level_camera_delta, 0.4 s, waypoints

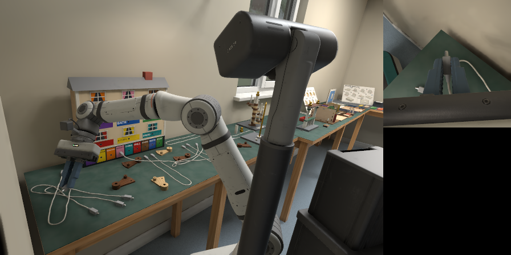R -323 371 507, -5 74 -67, -100 -1 6, 11. Base. Camera 1246, 3 32 95, 100 -9 0

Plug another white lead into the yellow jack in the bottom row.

R490465506499551500489 B500500500
